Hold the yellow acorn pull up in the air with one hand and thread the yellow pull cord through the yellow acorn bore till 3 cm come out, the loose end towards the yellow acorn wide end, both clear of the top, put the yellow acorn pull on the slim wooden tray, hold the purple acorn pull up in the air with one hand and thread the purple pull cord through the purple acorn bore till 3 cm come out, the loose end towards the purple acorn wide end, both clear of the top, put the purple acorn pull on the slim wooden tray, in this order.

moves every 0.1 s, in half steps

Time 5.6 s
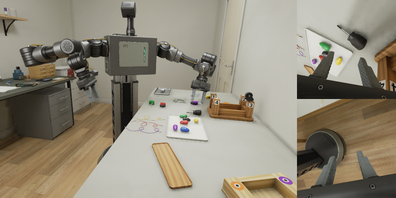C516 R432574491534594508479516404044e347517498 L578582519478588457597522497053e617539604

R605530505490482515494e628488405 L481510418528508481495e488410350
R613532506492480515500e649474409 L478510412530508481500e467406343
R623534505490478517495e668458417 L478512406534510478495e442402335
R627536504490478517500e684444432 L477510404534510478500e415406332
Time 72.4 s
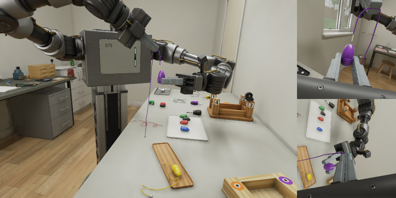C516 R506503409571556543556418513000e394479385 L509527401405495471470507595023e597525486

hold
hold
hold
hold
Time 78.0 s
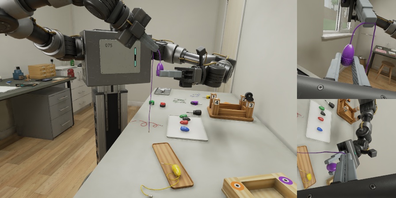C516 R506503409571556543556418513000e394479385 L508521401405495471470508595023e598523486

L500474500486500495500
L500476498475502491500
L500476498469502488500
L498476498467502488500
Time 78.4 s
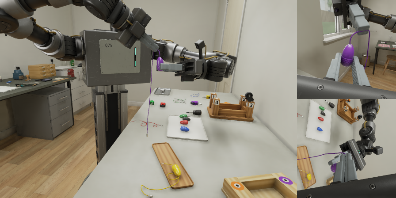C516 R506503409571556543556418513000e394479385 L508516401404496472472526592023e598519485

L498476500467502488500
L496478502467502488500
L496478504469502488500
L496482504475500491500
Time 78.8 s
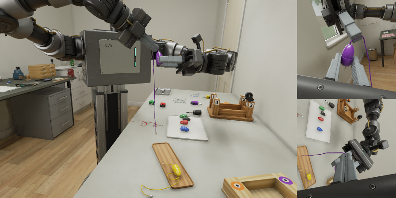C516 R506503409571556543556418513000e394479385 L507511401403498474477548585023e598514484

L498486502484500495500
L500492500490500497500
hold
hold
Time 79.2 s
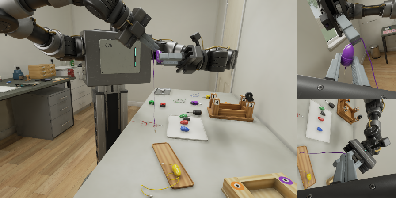C516 R506502409571556543556418513000e394479385 L507510401403499474478554581023e598512484

hold
hold
hold
hold
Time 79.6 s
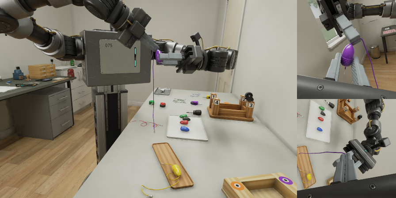C516 R506502409571556543556418513000e394479385 L507510401403499474478553581023e598512484

hold
hold
hold
hold
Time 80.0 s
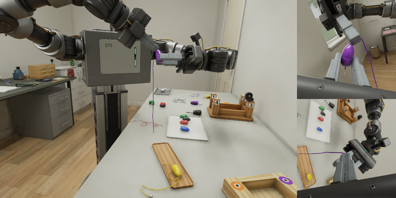C516 R506502409571556543556418513000e394479385 L507510401403499474478553581023e598512484

hold
hold
hold
hold
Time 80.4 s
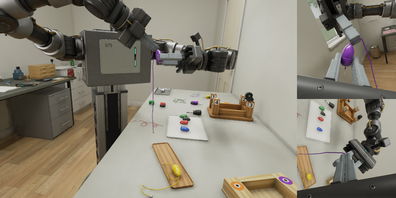C516 R506502409571556543556418513000e394479385 L507510401403499474478553581023e598512484

hold
hold
hold
hold
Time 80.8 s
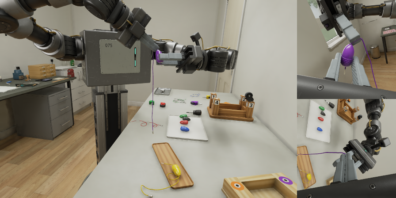C516 R506502409571556543556418513000e394479385 L507510401403499474478553581023e598512484

hold
R500500500498500500515
hold
hold
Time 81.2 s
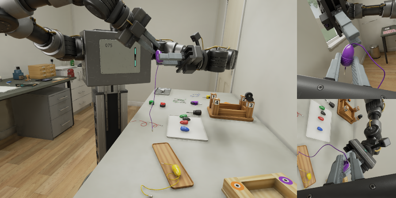C516 R506503409571556542556419514015e394479385 L507510401403499474478554581023e598512484

hold
hold
R498496498
R494494498
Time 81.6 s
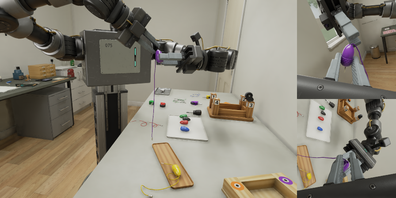C516 R506502408571556542556419514015e394479385 L507510401403499474478553581023e598512484

R490490495
R486488493502500500500
R483488487506500500500
R483494485510502499500
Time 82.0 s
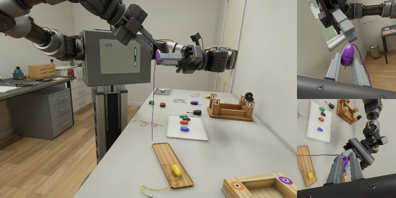C516 R503500406571555544556418512015e392479386 L507510401403499474478553581023e598512484

R487502485518506499500e480518497
R493510484526510501500
R499518482532512500500
R503522482536512500500
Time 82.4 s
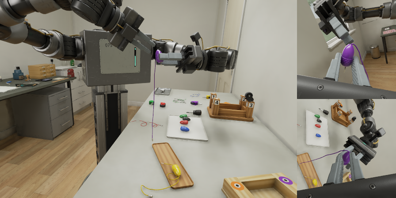C516 R502502403574547548557418492015e388485384 L507510401403499474478553581023e598512484

R505522484538512502500
R505522484538510502500
R505522486538510502500
R507524488538508502500 L500500502
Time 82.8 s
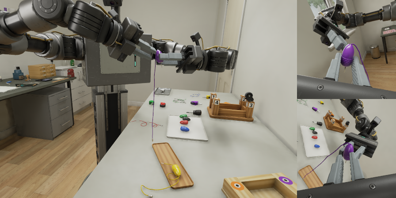C516 R503507400577534554556424467015e387496383 L507510401403499474478553581023e598512484

R509522487540506502500
R511522487540506502500
R511522489538506504500
R512522493536504504500
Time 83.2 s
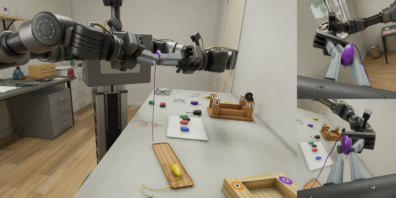C516 R506512397579521558556438446015e389508382 L507510401403499474478553582023e598512484

R514520497530502502500
R516516501524502503500
R518510507514500501500
R519506511508500500500
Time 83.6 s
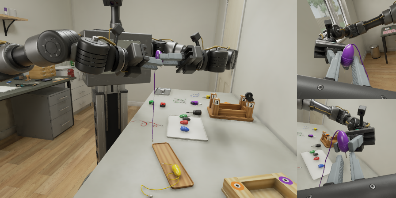C516 R509515398579513560557448437015e392515382 L507510401403499474478553582023e598512484

R519504513
R517502513
R513500509
R506500506
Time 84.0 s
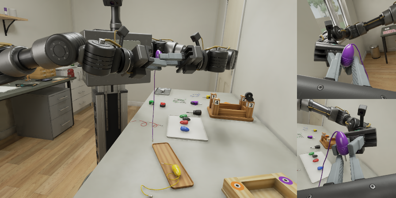C516 R512515400579512560557448436015e394517382 L507510401403499474478553581023e598512484

R504500504
hold
hold
R498500500500500500485
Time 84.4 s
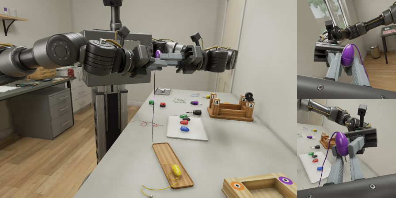C516 R512515400579512560556448436015e395517382 L507510401403499474478553581023e598512484

hold
hold
hold
hold
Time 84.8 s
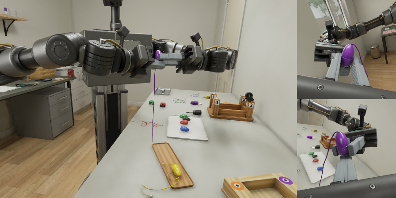C516 R512515400579512560556448436000e395517382 L507510401403499474478553581023e598512484

R502504498
R504510494
R505518490
R507526486
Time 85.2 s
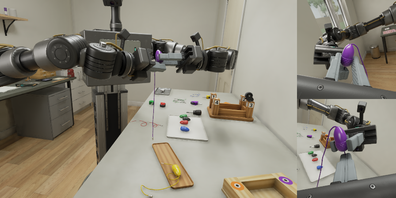C516 R513518399579512560556448436000e395518382 L507510401403499474478553581023e598512484

R507528486
R507530484
R507524486
R505518490500500500515
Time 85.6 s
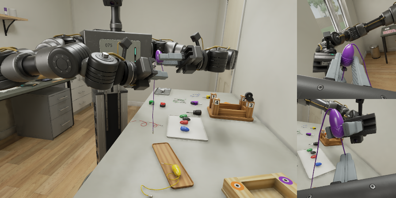C516 R514523396579512560556448436000e397519383 L507510401403499474478553581023e598512484

R504510494
hold
hold
hold
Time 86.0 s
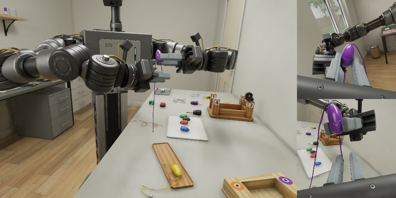C516 R515524395579512560557448436015e398520383 L507510401403499474478553581023e598512484

R492498494
R479496487
R458492470
R442490457
